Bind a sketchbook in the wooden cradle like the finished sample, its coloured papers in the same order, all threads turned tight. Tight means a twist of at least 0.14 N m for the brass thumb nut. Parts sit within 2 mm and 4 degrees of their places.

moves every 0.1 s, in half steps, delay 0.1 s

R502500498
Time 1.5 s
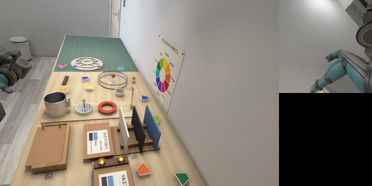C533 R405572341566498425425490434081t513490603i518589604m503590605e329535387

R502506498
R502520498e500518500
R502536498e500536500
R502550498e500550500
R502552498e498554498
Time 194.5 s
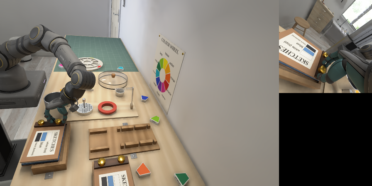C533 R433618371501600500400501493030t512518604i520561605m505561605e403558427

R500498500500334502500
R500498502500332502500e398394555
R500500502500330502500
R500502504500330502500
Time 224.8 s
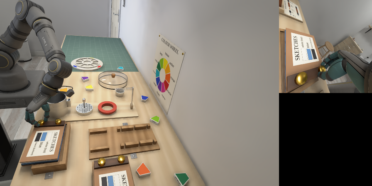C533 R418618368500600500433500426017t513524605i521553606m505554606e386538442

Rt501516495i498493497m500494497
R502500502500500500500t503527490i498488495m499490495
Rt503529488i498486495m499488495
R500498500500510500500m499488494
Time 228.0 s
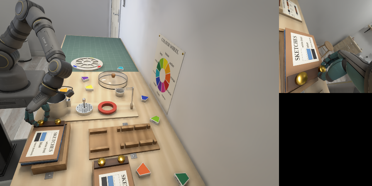C533 R418619368500600500433500426019t513523604i520554606m505555605e386538441

R500500500500502500500t500499500i500497499m500499500
R502500500500500500500t501510497i499493497m500495497
Rt502520492i498488495m499491495
Rt503528488i497485494m499487494
R502498500498508500500t503526489
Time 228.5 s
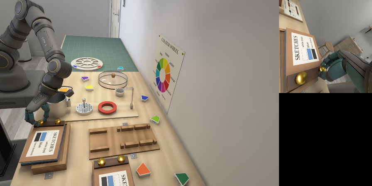C533 R418619368500600500433500426014t512526604i521552605m505553605e386537441

R500498500498546500500i497485495
R502498498500588500500
R502500498500620500500m500487494
R504500498500636500500
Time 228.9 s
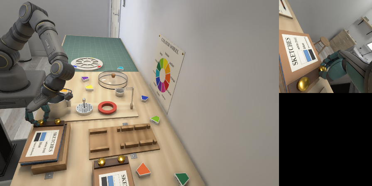C533 R418619368500600500416500446013t510527604i520551606m504553605e390541440

R504502500500644500500t508522491i498488495m500488494
R502502502502638500500t512523491m500486494
R502500502502604500500t514524490i497489495m500484493
R502500502502562500500t511518494i497491497m499488495
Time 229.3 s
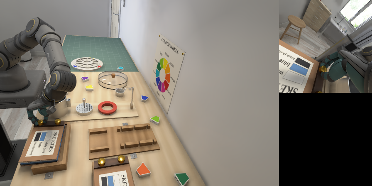C533 R418619367500600499401500517011t505528603i522549605m506555605e400552429

Rt503506499i498497499m499495499
R504500502500508500500t499499500i499500500m499500500
Rt500498500i500501500m500501500
Rt500498500i500501500m500502500
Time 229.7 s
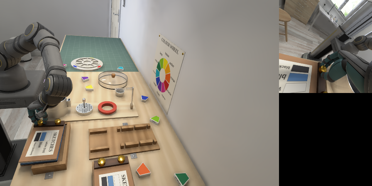C533 R418619367500600500406500535014t504527603i521551606m505556606e401556424

Rt501497500i500502500m500502500
Rt501494500i500506499m499505499
Rt504493501i499510499m499506499
Rt506494501i499510499m500506499
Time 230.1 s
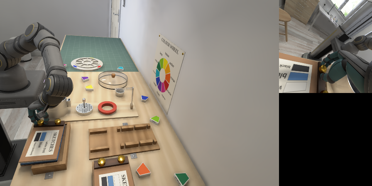C533 R419619367500600500406500535022t505523603i522555605m505560605e401556424

Ri498506500m500501500
Rt504498501i499501501m501498501
R498498502500476500500i499498501
R496498504500434500500m500498500
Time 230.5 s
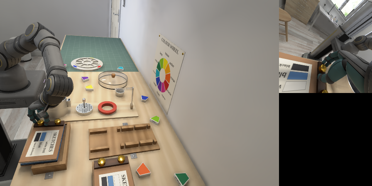C533 R419619367500600500406500534032t511518604i520563605m505562605e401556424

R497496506500394500500t501500500
R497498506500368500500
R498498504500358502500
R498498502500354502500
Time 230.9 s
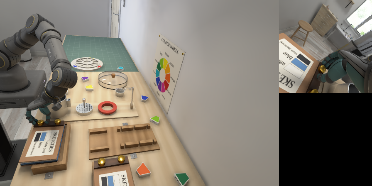C533 R418619368501600500402501482030t512518604i520561606m505561605e398550433

R500500502500376502500t500504500i500494500m500495500
R500500502500418502500
Rt500504500i500494500m500495500
R502500502500482500500t500504500i500493500m500495500
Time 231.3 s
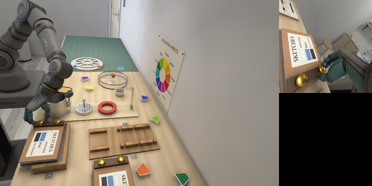C533 R418618368500600500430500429023t512521604i520556606m505557605e388539442

Rt500504500i500498499m500495500
R502500500500500500500t500504500i500499499m500495500
Rt500504500m500500499
R502500500500500500500t501505499i499493499m500497499
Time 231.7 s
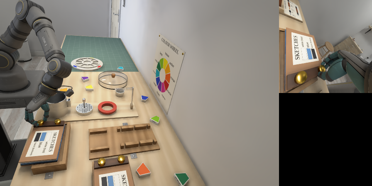C533 R418619368500600500433500426017t513524605i520555605m505553606e386538442

Rt502515495i498488497m500492496
R500500500500500500500t503524490i497484495m499486494
R502500500500524500500t503522491e513510491
R504498500500564500500i498486495m500489495
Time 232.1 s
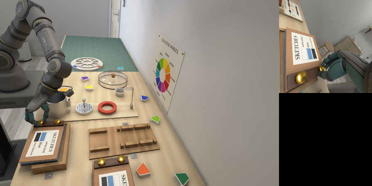C533 R418619368500600500433500426014t512526604i520553606m504552605e386538442

R504498498500604500500t504522491i498485495
R504500498500628500500t504523490m500488494
R504502498500638500500
R504502498500640500500t509524490i497487495m499486494
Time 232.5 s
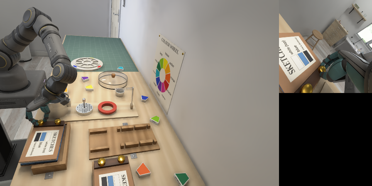C533 R418619368500600500405500469012t507527603i521551605m505553605e394545438

R504502500500620500500t512523490m500486493
R504500500500580500500t515522491m500485493
R504500500502542500500t508511497i498494498m500492497
Rt500499500i499500500m499499500
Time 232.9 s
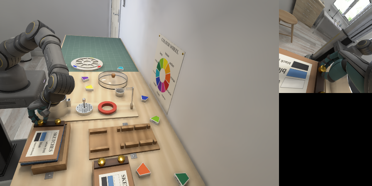C533 R418619368500600500404500527010t504529602i521550605m506553605e401554427

Rt500498500i500501500m499500500
Ri500501500m499501500
Rt501498500i500502499m500501499
Rt501497500m500502499
Rt504492501i499509499m500507499
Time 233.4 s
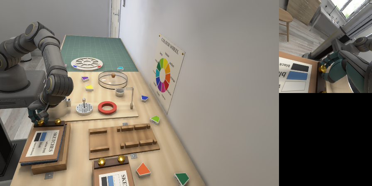C533 R418619367500600500405500532015t503527602i522553605m504556606e401556425

Rt506492502i499509500m501507500
Rt507494502i498509500m501504500
R500494500t505494501m501503500
R500488500t504496501i499502500m500501500
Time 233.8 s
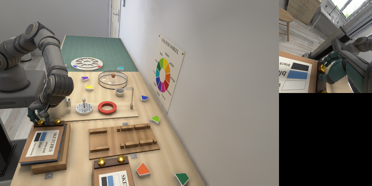C533 R419619368500600500405500531030t509519604i521562605m505563605e401556425

R502476500500492500500
R506468502500482500500
R516468505500460500500
R529476508500430500500
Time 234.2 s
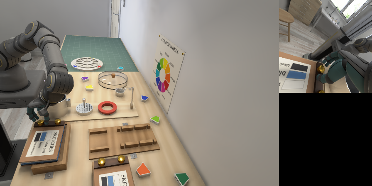C533 R419616368500600500404500528036t512515605i520564605m505563605e401554425

R539486509500406500500
R545494512500390500500
R549498512498384500500
R549498512498382500500
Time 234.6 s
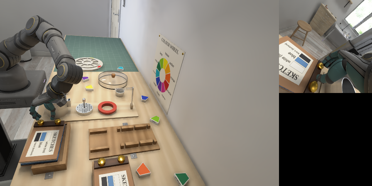C533 R424613369500600500401500486036t512515605i520564605m505563605e399550432

R545502512498394500500
R537506511500414502500
R525508508500440502500
R514508505500464500500
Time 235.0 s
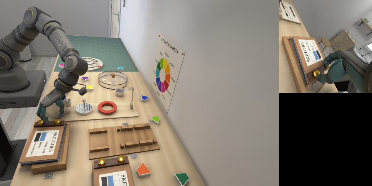C533 R431614370500600500425500434036t512515605i520564605m505563605e393544441

R508504501
hold
R502500500500498500500
R500500500
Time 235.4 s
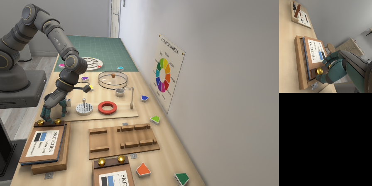C533 R433615371500600500436500423036t512515605i520564605m505563605e392542442

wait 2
R500506502500504500500t500501500i500499500
R500514504500508500500t501507499i500498500m500498500
R502522504500508500500t500503500i500499500
R500524502t500503500m500499500
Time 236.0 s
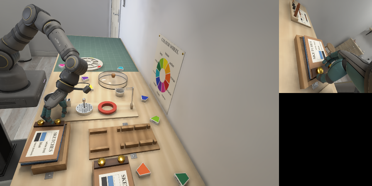C533 R433616371500600500434500425032t513518604i520563605m505563605e392543442

R500518500500504500500t501510498i500495500m500495499
Rt500503500i500496500m500496500
Rt500503500i500496500m500496500
R502500500500498500500t499496501i500496501m500496501
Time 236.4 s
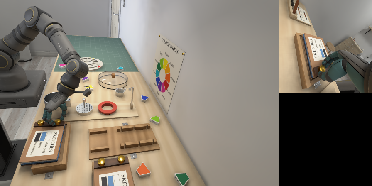C533 R433618372500600500433500426023t513524604i520559605m505558605e394544442

R502500500500500500500i500496500m500496500
Ri500495500m500496500
R500500500i500494500m500495500
R500500500500498500500m500501500
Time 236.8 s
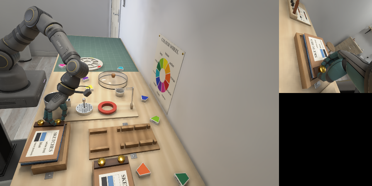C533 R433619371500600500433500426022t513521605i520555605m505555605e394544442

R500498500500500500500t501510498i499496499m500496498
R502500502500508500500t502521494i499492497m500492496
R502500500500546500500t503528489i498488494m499487494
R504500498500590500500t502521492i498489495m499489495
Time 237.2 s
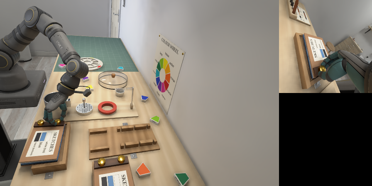C533 R433619372500600500431500427015t513526604i520553605m505553605e394544442

R504500498500624500500t502515495i498492497m500492497
R504502498500642500500i498492497m500491496
R502502500500648500500t506514495i499493498
R500502502502642500500t506517494i499493498m499488495
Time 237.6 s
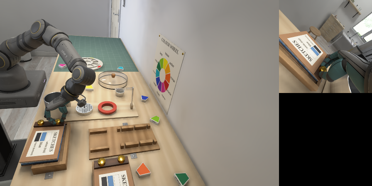C533 R433619371501600499402501482013t510527603i519550604m505555605e402554434

R500500502502606502500t505518493m499486494
R500500504504564502500t501513495i499498499m499489495
R502500506502528500500t497500500i500501500m500497499
R505498508502508500500t495492503i501503501m500502501
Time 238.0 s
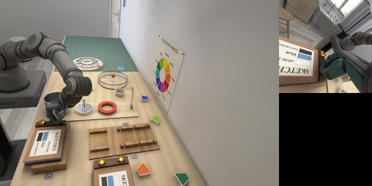C533 R433619370500600500407500536002t518536601i519546603m505554604e404564420

Rt495492502i501504501m500503501
R504500506t495492501m500503500
Rt496495500i500504500m500503500
R500500502t497494501i500507501m500505500
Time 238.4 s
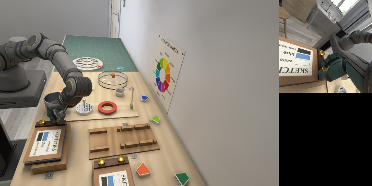C533 R433619371500600500408499538015t515526603i520550604m505557605e404565419

Rt498492501i500510501m500503500
Ri500509501
R500498500500492500500t500496501i500505501
R502498506500454498500
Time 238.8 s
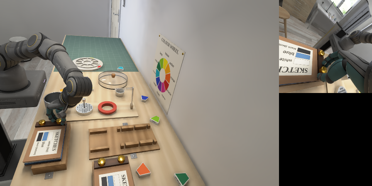C533 R433619371500600500407500538029t513519604i520560605m505561605e404564419

R505498510500410498500
R503496512500374500500
R501496508498354502500
R498496504498346502500
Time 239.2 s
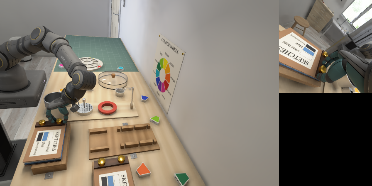C533 R434619372501600500400501494030t513518605i520561605m505561605e404559427

R498498502498350502500t500505500i500497500m500497500
R498498502500390502500t500507500i500495500m500495500
hold
R500500502500470502500t500506500i500495500m500495500
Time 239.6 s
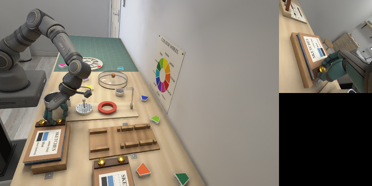C533 R433618372501600500429500430022t513522605i520557605m505557605e396546441

Rt500501500i500495500m500495500
Ri500495500m500495500
R500500500500500500500t499502499i500499500m500499500
Rt500514496i499495498m500496498
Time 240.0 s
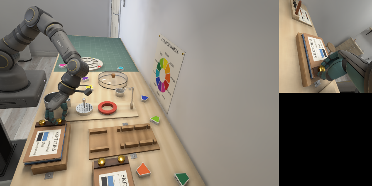C533 R433618372500600500435500424018t513523605i520554606m505553606e394544443

R502500500500498500500t502524491i499490496m500492495
R500500500500500500500t503530487i498486494m500488493
R500500500500510500500t503528488i498486495m500488494
R500500498500548500500
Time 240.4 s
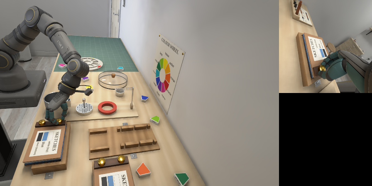C533 R433619373500600500435500424014t513526604i520553605m505552604e394544443

R502500496500590500500
R502500494500622500500
R500502494500640500500
R498502496500648500500t508527488m498487494
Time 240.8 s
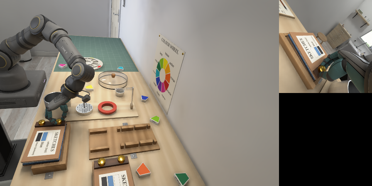C533 R434619372501600500408500461013t508527604i521552605m506553605e400551438

R496502498500644500500t512527489i497489496m498486494
R496500498502608502500t515526489
R496500498502566502500t512519493i498491497m499490496
R498498496t505505499i499497499m500497499
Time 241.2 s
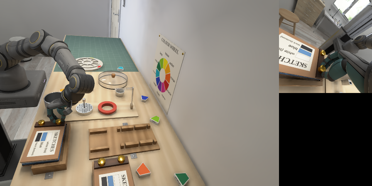C533 R433619372500600500404500528009t504530603i521552605m505552604e405562423

R500498498500510500500t501498500i500500499m500502500
R500498498t501497500i500501500m501502500
Rt502497501i500501500m500503500
Rt502497501i500502500m500503500
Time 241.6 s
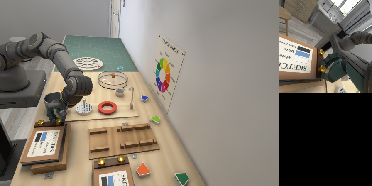C533 R433619371500600500407500536014t503527602i521553605m506554605e405564420

Rt503493501i500505500m500506500
Rt506491501i499508500m500506500
Rt506493501i499505500m500503500
Rt506497500
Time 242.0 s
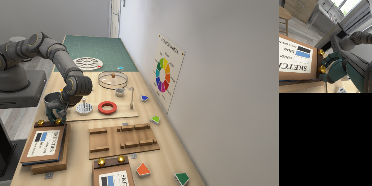C533 R433619371500600500407500536028t507520604i521559605m506560605e405564420

R500500500500492500500t504499500
R500498500500456500500
R500498500500412500500
R500496502500378500500
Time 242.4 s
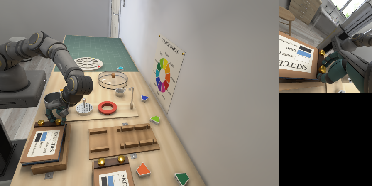C533 R433619371500600500403500525030t512518604i520560605m506560605e405563421

R498496502500360502500
R498496502500352502500e446408595
R498498502500356502500t500502500i500498500m500498500
R498500504500394502500t500504500i500496500m500496500
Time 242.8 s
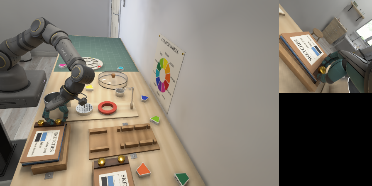C533 R433618371501600500410501456030t512518604i520560605m506560605e401553435

Rm500496500
R500500502498472502500t500504500i500496500m500496500
R502500502498486500500t500503500i500496500m500496500
R500500500500496500500t500503500i500496500m500496500
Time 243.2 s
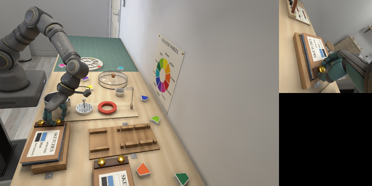C533 R433619371500600500432500427021t512522604i520556605m506556605e394544442

R500500500500500500500t500498500i500496500m500496500
Ri500501500m500496500
R500500500500498500500m500498500
R502500500500500500500t501511498i499496499m500496498
R502500500500508500500t502520494i498490497m499492496
